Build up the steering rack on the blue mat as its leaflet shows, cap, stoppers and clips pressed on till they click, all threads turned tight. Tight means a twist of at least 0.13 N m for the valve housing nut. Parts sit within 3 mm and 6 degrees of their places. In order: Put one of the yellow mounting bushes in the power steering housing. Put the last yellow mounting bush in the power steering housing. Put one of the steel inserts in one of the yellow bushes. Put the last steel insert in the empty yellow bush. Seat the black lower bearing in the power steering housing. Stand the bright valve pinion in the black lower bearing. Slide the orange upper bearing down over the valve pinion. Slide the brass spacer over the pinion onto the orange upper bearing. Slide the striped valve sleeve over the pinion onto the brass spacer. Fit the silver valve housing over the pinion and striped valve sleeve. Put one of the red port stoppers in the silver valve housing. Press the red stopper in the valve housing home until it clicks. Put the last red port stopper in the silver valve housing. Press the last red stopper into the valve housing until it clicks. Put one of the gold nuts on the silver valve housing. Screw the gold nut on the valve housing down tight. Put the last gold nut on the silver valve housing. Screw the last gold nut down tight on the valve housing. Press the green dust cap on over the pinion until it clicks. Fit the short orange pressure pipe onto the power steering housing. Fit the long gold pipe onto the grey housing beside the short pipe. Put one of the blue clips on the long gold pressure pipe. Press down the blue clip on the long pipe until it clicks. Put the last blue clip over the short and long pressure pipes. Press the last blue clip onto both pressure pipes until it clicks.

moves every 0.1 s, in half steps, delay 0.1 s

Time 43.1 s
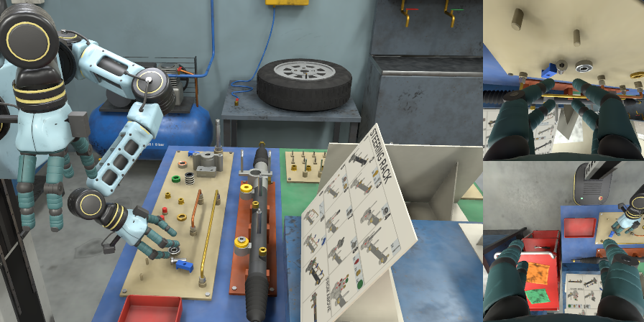C528 R438586385500600500505500600111t519434631i519566631m481566631r481434631e367544362 L457674467573565520474500596025t518520631i519480631m481479631r481521631e448594510

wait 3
L499500502
hold
L500504503
L500508503
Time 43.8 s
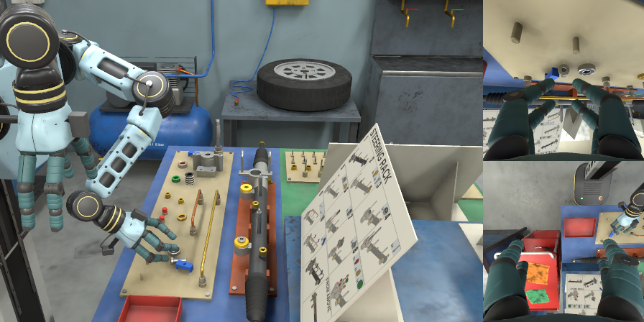C528 R438586385500600500505500600111t519434631i519566631m481566631r481434631e367544362 L456675466574565517478500598025t518520631i519480631m481479631r481521631e448596511

L502512504
L502514504
L502514504
L503514503498500499500
